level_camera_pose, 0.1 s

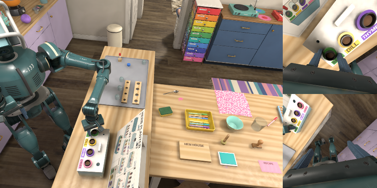R -491 706 460, 0 100 0, -67 0 -74, 110. L -202 989 614, -1 100 0, -88 -1 -47, 49. Base. Camera 1084, 5 72 69, 100 -7 0
R377676365500600500433500426110 L449747403499600500412499453049 B500500500

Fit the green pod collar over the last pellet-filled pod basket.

R377677365 L449747403499600500412499453057
